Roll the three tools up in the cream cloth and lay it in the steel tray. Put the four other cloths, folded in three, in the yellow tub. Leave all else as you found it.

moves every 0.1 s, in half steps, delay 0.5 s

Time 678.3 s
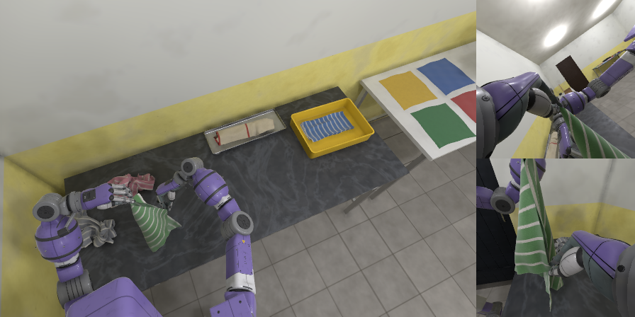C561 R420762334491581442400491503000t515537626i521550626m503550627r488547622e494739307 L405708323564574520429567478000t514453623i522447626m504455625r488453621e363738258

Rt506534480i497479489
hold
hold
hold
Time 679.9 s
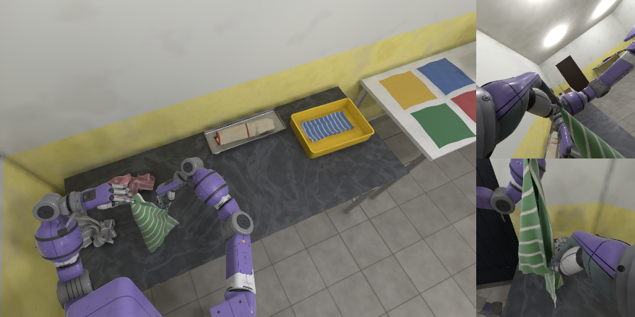C561 R420762334491581442400491503000t514548623i522551626m504547625r488547622e494739307 L405708323564574520429567478000t514453623i522447626m504455625r488453621e363738258

R504498501501504503500 L500500500500496500500
R509496505501508503500 L500498500500490500500
R514494507502512505500 L501498498500484500500
R518492509504514506500 L501498498500480500500
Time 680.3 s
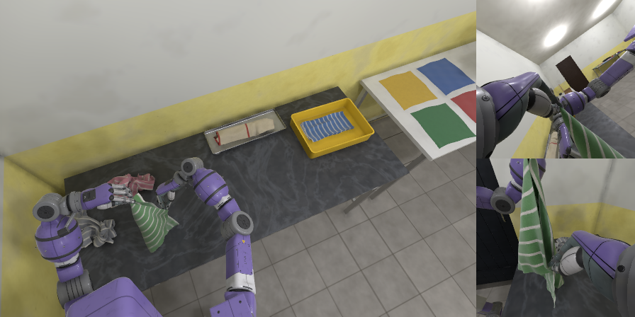C561 R420762334491581442400491503000t514548623i522551626m504547625r488547622e494739307 L405708323564574520429567478000t514453623i522447626m504455625r488453621e363738258

R522488510506516508500 L501496498500478500500
R525482513506518508500 L498496499501476498500
R525482513506518508500e554502492 L500498500501476498500
R528480512506520508500 L500498500500476500500
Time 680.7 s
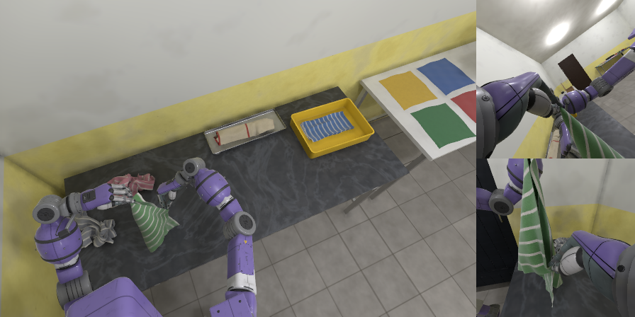C561 R422761335486581443401489508000t514548623i522551626m504547625r488547622e498740307 L405708323562575524430567473000t514453623i522447626m504455625r488453621e362740257

R528480512504520508500 L500498500500474500500
R528476510505518510500 L501498498500474500500
R530476511507518509500 L498498499500476500500
R532474511508520507500 L500498500498476499500
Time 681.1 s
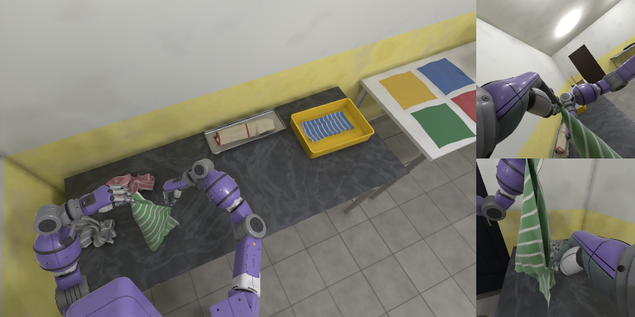C561 R426758337475582449403483520000t514549622i522551626m504547625r488547622e508742305 L404707323558574534436567462000t514453623i522447626m504455625r488453621e359744253

R535472510508522507500 L499498502497474497500e486502485
R535468510511520506500 L499498502497474497500
R536464511513520507500 L500498500496476499500
R538460513513520507500 L500500500496476499500
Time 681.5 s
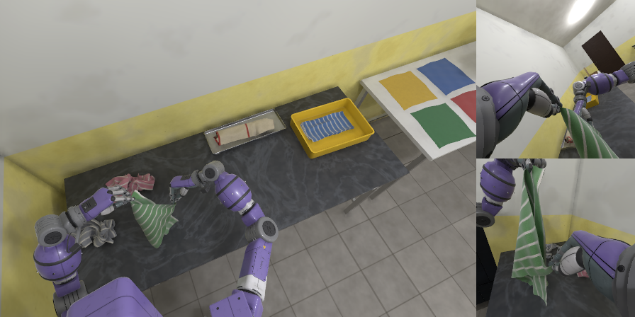C561 R432753340463583457409476532000t514549622i522552626m504547625r488547622e519742302 L404707324550574544444567451000t514453623i522447626m504454625r488453621e357747250

R538458513511522506500 L499498502496474499500
R536456511511522506500 L499498502497474497500
R533456510513522507500 L499498502497476497500
R531456509513520507500 L499500502496476499500
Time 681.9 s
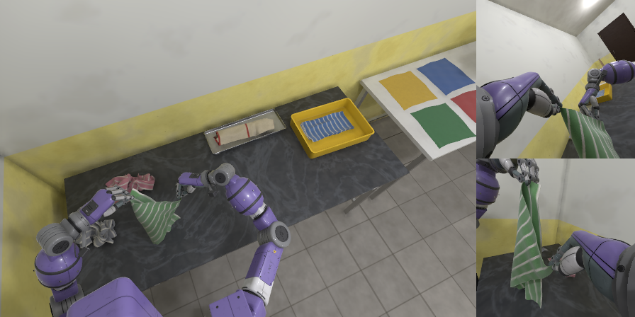C561 R439746343454583470416469544000t514550622i522552626m504547625r488547622e530741298 L404707324542575551456566440000t514453623i522447626m504454625r488453621e354747247

R527456508511520506500t506528483 L499500502496474499500
R523454506513520507500i496476488 L499500502499474497500
R520454505513520505500 L499500502497476497500
R520452505514522503500 L499500502497476497500
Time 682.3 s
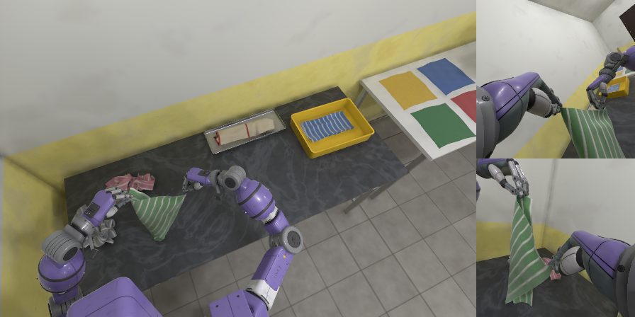C561 R447737346446583486425461554000t514551622i523552626m504547625r488547622e539738293 L403706325534575556469565431000t514453623i522447626m504454625r488453621e354747247

R518450504514522503500 L499498502499474497500
R516452502514520503500 L499500502497474497500
R515452501514520503500m502488493e517474489 L499500502497476497500
R514450503514520503500t506525484 L499500504497476497500
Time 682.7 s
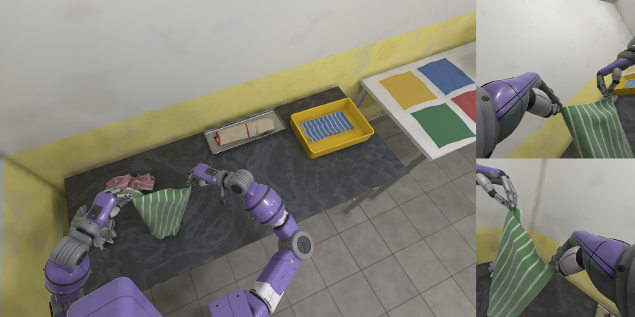C561 R452728348442582502435453560000t514552621i523552626m503547625r488547622e546734290 L402707325525576560484564425000t514453623i522447626m504454625r488453621e355747248

R511452500512518502500 L499500504499478497500
R509460499510516501500 L501500503499480497500
R504466499508512501500 L499500502499484497500
R502478501506508500500 L499500502498490499500
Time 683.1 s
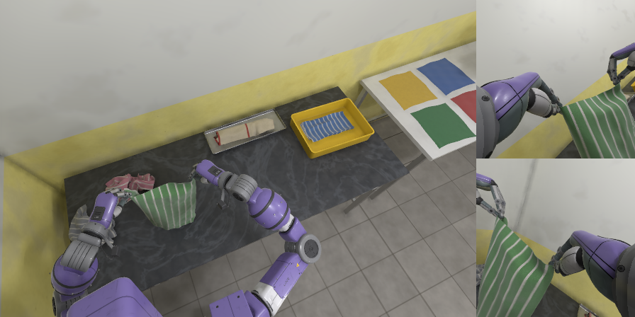C561 R455717349442579519446445564000t514553621i522552626m503548626r488547622e550729287 L402706326515577562499563422000t514453623i522447626m504454625r488453621e357745251

R500488500504504501500
L500500500500498500500
hold
hold
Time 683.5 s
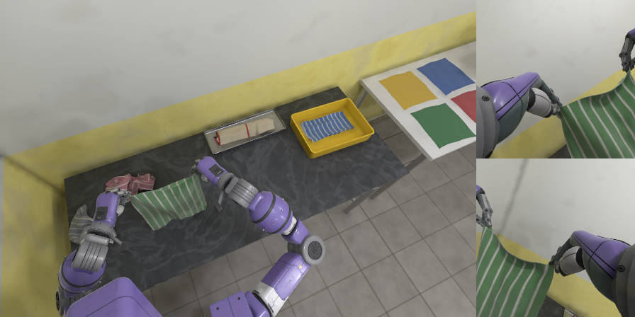C561 R457708349445577532454440565000t514553621i522552626m503548626r488547622e551726287 L402706326508577563512562422000t514453623i522447626m504454625r488453621e360744254

hold
hold
hold
hold
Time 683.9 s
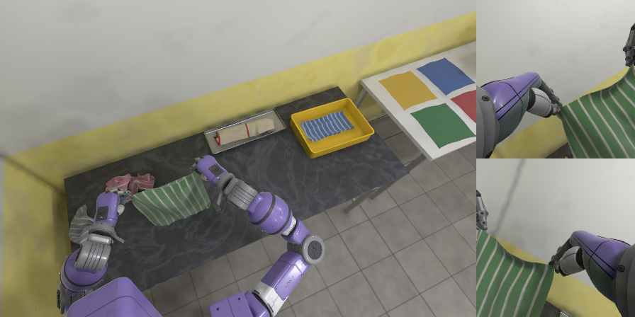C561 R457706349445576534456438565000t514553620i522552626m503548626r488547622e550726287 L401706326507577563514562423000t514453623i522447626m504454625r488453621e360743254

hold
hold
hold
hold
